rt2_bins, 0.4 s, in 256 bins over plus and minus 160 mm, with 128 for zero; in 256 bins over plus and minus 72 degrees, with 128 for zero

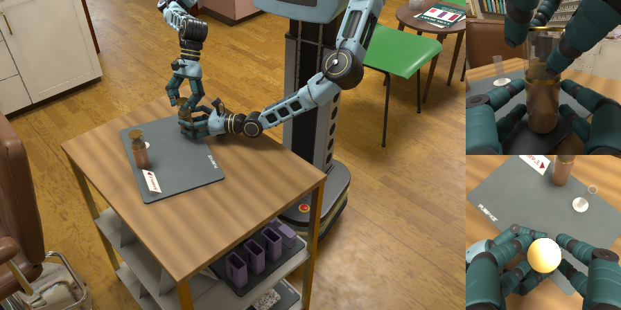R 484 -150 898, 51 10 -86, 18 -98 0, 27, tips 19 -21 130, 19 23 131, -19 25 131, -19 -23 131. L 483 -147 829, 34 -94 -9, -94 -34 0, 42, tips 18 29 131, 19 -30 131, -19 -30 131, -19 29 131. Base. Camera 1267 643 1647, -59 -46 -66, -58 81 -5

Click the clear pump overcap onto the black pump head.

0 100 122 169 128 128 128 84 128 112 128 128 142 128 128 141 128 128 113 128 107 165 150 128 128 128 95 128 137 128 128 121 128 128 120 128 128 136 128 128 128 128
